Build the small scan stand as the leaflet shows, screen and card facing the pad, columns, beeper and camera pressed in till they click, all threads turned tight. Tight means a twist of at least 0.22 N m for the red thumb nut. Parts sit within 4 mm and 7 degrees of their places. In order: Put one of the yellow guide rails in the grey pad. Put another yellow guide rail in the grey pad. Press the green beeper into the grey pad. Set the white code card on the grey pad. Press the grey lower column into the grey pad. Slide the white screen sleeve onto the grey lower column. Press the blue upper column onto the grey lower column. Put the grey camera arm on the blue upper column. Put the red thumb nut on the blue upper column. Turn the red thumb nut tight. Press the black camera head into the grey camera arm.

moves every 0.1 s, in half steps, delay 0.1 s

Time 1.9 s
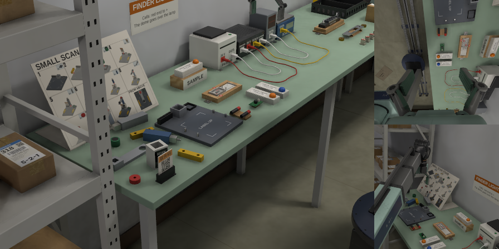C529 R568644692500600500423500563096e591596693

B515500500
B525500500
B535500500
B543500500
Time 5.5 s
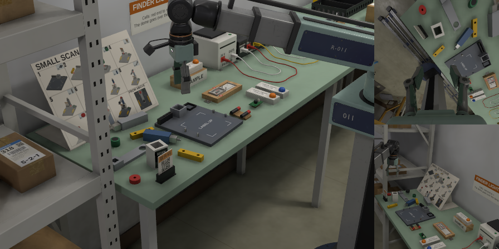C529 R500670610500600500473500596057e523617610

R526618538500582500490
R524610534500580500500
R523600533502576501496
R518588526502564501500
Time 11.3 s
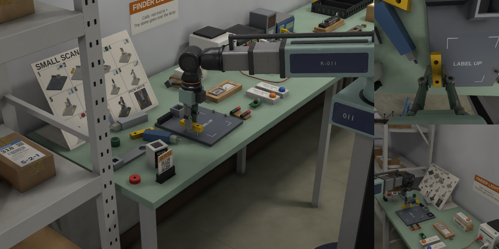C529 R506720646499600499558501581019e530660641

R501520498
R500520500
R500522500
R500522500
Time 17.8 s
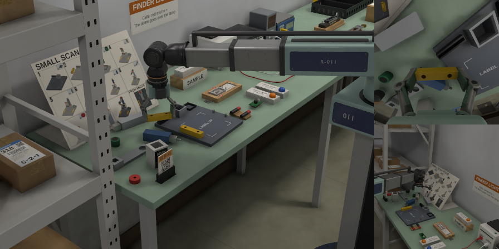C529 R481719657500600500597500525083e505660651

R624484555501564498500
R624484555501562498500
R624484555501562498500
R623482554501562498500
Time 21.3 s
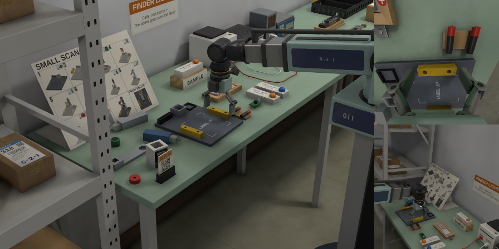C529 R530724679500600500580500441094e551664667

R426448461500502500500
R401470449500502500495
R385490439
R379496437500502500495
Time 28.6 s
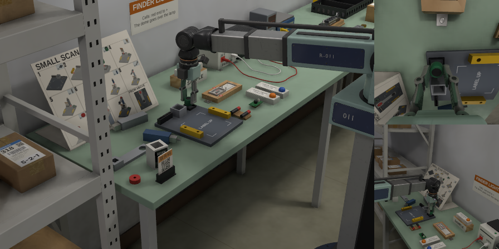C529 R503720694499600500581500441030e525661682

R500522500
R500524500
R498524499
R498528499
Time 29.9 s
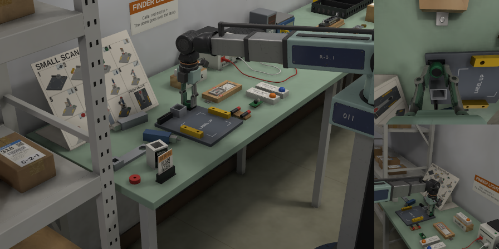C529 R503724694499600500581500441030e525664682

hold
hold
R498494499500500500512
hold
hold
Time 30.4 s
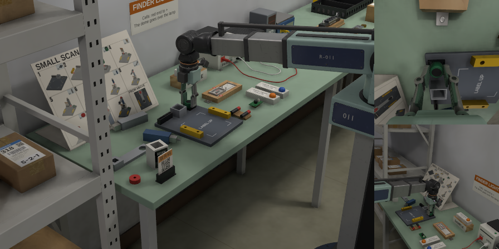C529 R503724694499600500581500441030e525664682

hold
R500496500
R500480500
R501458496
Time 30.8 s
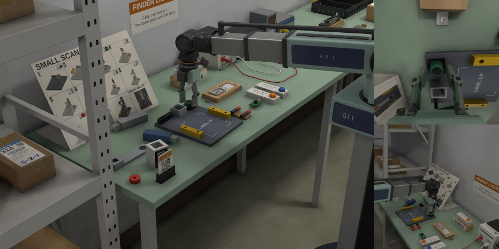C529 R503723694499600500581500441042e525663682

R499438479
R494430455500500500497
R488442420
R483462391500502500496
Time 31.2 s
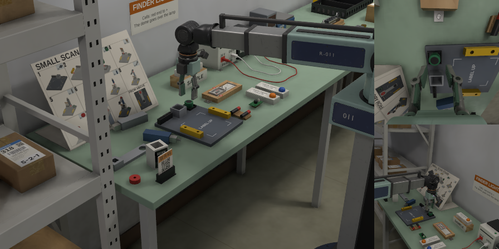C529 R502713690499600500581500441039e525656680

R481478374
R478486367
R480488366498502499500
R480488366498502499497
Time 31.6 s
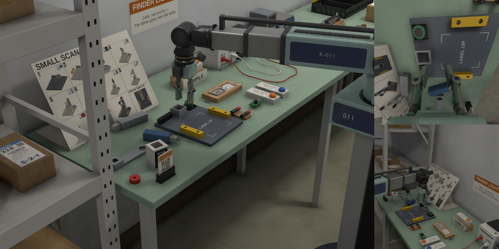C529 R499709670499600500580501440038e523651663

R480488366
R480488366499502502500
R478488365499502502500
R478488365499504502497
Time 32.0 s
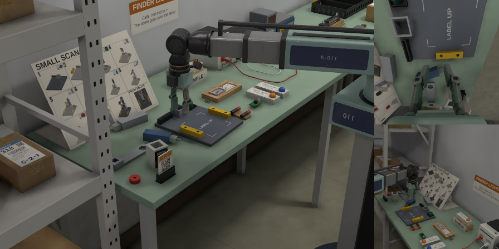C529 R496707647500600500580500439035e521649644

R478488365
R480488366498502499500
R480488366498502499500
R480488366498502499497
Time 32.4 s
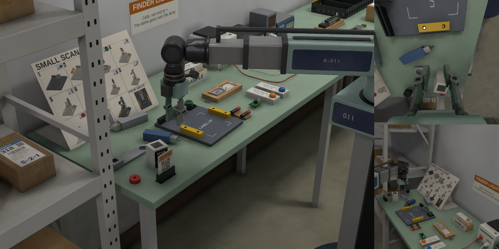C529 R492704625500600500579500438032e518648625

R480488366
R480488366500502500500
R482490373
R483496384500502500500
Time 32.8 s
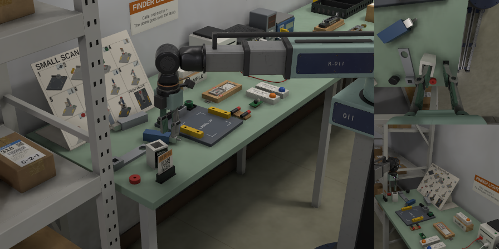C529 R489702602500600500578500437029e515646606

R486508411
R490518437497502500497
R494518465
hold
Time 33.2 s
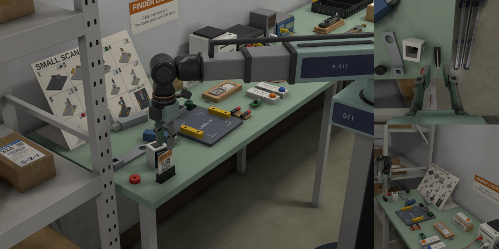C529 R487704588500600500577500437026e512646592

hold
R500502500
hold
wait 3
R500510500
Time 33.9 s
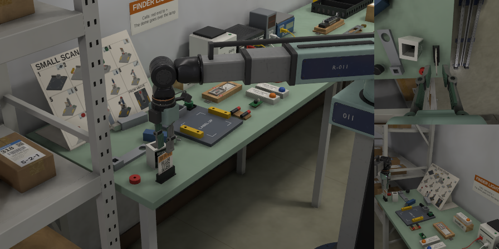C529 R487705587500600499577500436026e512648591

R499522502
R499538502503500500500
R499544502
R498542499
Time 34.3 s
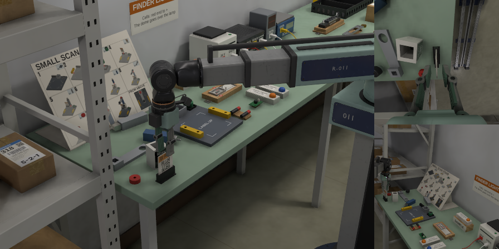C529 R487709587500600500577500436026e512650591

R500534500
R500522500
hold
hold
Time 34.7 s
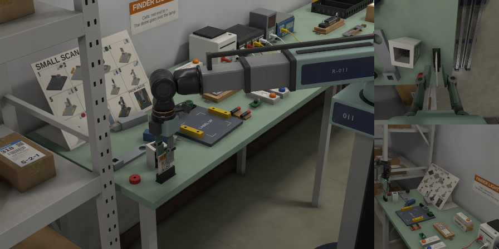C529 R487714587500600501577500436026e511655590

R500500500500500500474
R500500500
hold
hold
hold
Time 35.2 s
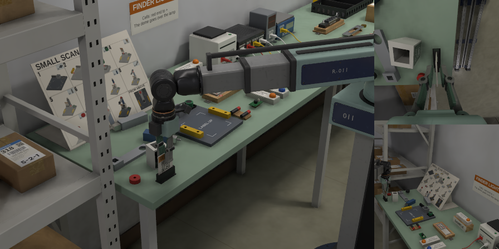C529 R487714587500600501577500436017e511656590

hold
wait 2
R500482500
R500462500
R499438502
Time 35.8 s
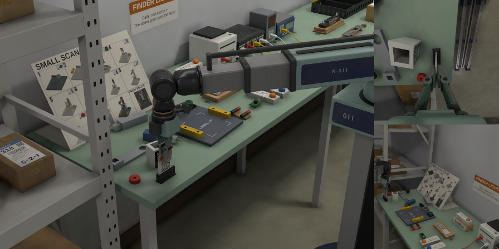C529 R487714587500600500577500436002e511655590

R499426504
R499422514
R498426529
R498438552500498500500
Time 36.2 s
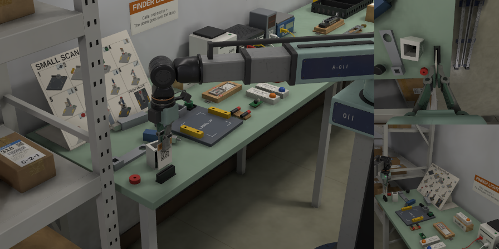C529 R487703588500600501577500436002e511646591

R497452573
R496470598
R494486616500498500500
R494496629
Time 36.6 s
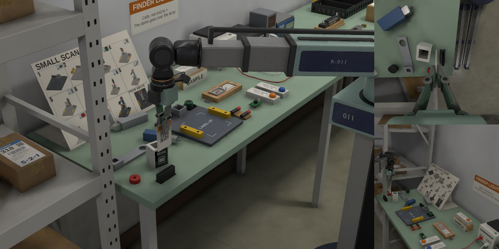C529 R486694596500600500578500437002e511638600

R493500634501496498500
R493502634
R493502634
R493502634502498501500
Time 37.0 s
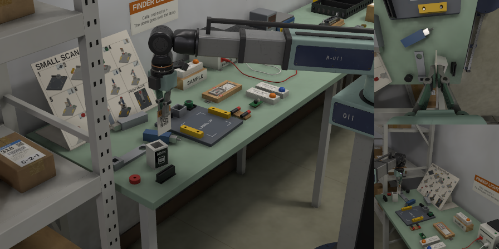C529 R485693617500600500579500438002e510638618

R493500634502498501500
R494500632
R494502632501496498500
R494504629
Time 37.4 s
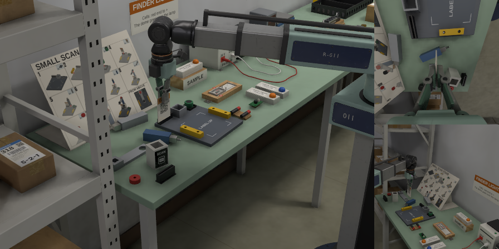C529 R483693642500600500579500439002e508638637

R495508625
R495524605502498501500
R498540582
R498552549
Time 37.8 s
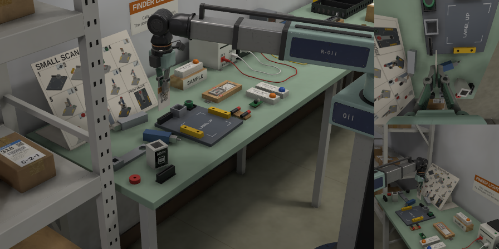C529 R482695663501600500580500440002e506639655

R499552527
R500538510
hold
hold
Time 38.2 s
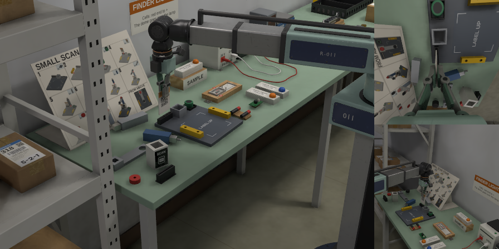C529 R482703669500600501581500441002e506646660

hold
hold
R500508500
R500516500498500499500
R500520500
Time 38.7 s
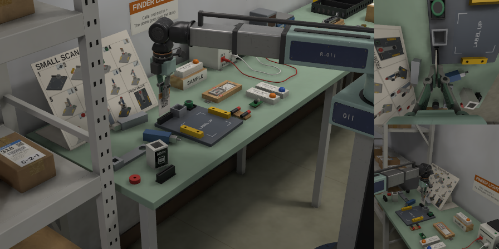C529 R482704669500600501581501441002e506647661

R500520500
R500520500
R500522500
R500526500
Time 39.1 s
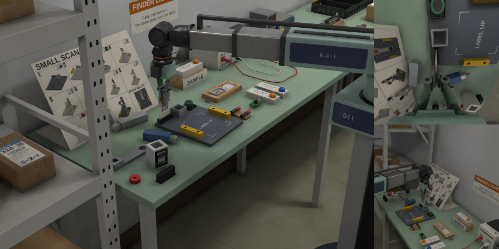C529 R482708669500600500581500441002e506650661

R500526500
hold
R500510500
hold
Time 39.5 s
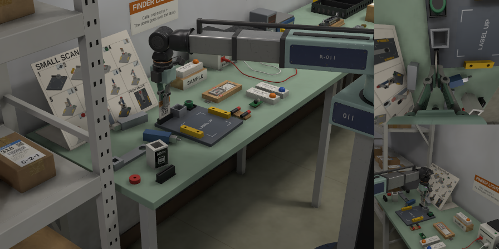C529 R482711669500600500581500441002e506653661

hold
R500502500501500498511
hold
hold
R500500500500500500500
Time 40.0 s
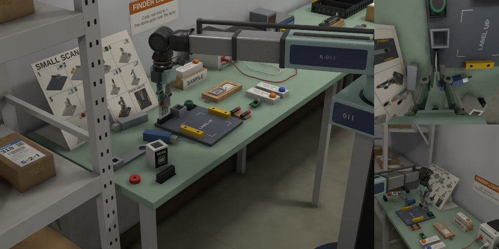C529 R482712669501600501581500441017e506654661

R500490500
R500472500
R493454500501502498500
R477442497505504494503
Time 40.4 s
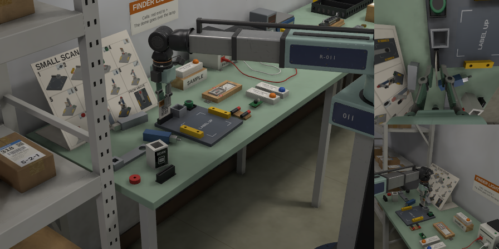C529 R482711669501600501581500441017e506652661

R451454495514510485509
R424482494524516473500
R403512491532522464513
R390530491538526461500
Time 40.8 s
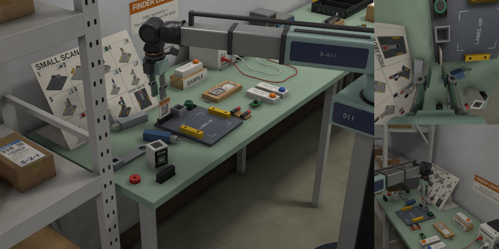C529 R476703668508599507578498437026e496646658

R393536491541526463506
R403536491541524466500
R422536493534518473500
R446538494521510483500
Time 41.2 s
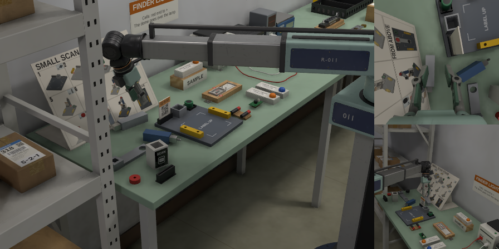C529 R461707667528593523569497427038e466655648

R467532497509504492500
hold
R496510499
hold
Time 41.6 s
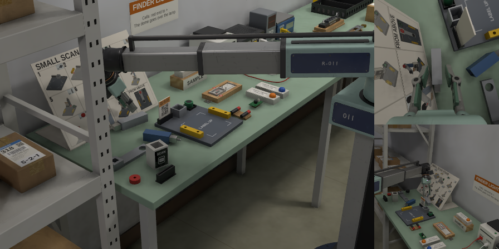C529 R451714666539586532564500423038e454662644

hold
hold
R502514501
R505532504
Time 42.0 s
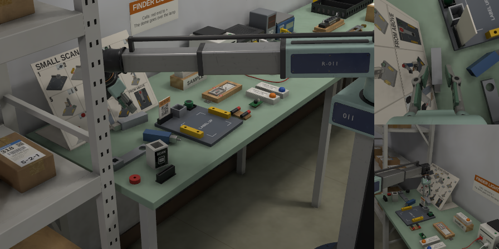C529 R451714666539586532564500423038e454663644

R508550506
R511560509500500503500
R511558509
R510548507
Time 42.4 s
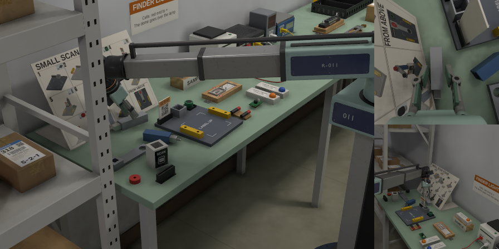C529 R453722667539587532564500423038e455668645

R506530505500500500500
hold
hold
R500500500500500500462
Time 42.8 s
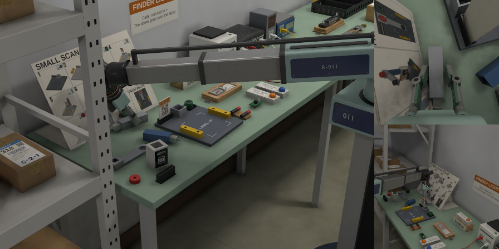C529 R454727668538587532564500423038e456674646

hold
R500500500
hold
hold
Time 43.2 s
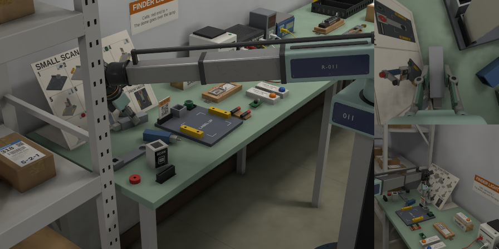C529 R454727668538587532564500423029e456674646

hold
R500480500
R502458501
R504432501
R507418500
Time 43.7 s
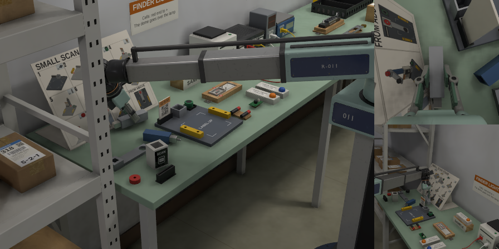C529 R454723668538587532564500423029e456672646

R510412500
R517410501
R527414501
R537418501497500500500
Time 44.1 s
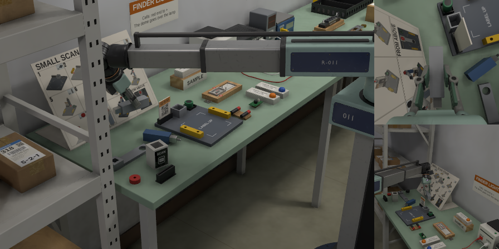C529 R456709668538587532564500423029e458660646

R552424502480498507500
R567432501459496514500
R590444501440494522500
R610458499430492529500
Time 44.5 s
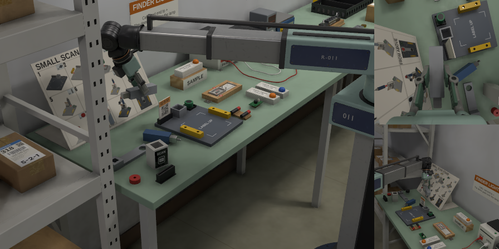C529 R463698668535590524565495424029e467646650

R621470500423490534500
R625480505422490539500
R610484514426490547500
R594486522430494555500
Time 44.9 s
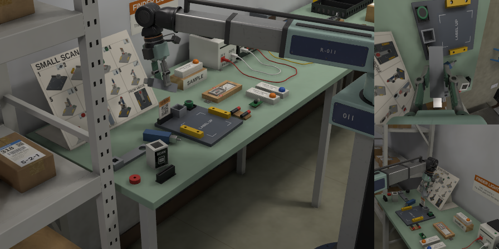C529 R484692669515597480572475435029e495638668

R567484531436500564500
R545484537441504570500
R523488543445508574500
R507496543450510575500
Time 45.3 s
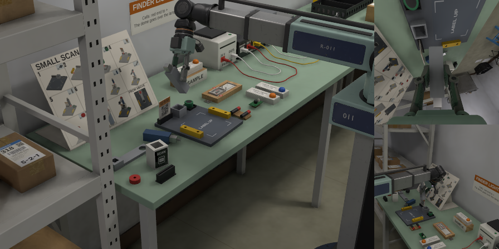C529 R495690674482582446581481444029e524642689

R499510540456512567500
R498526536464512556500
R499550527476508537500
R499570522
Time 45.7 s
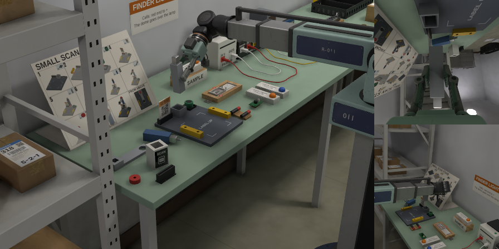C529 R496691680455557432582496442029e541657703

R500576513
R500568507
R500544503
R500522500
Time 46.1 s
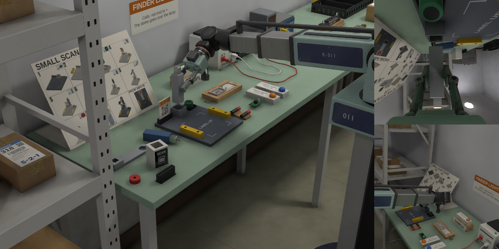C529 R495704683449549430581500441029e543670706

hold
R501500498
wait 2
R502508501
R502514501
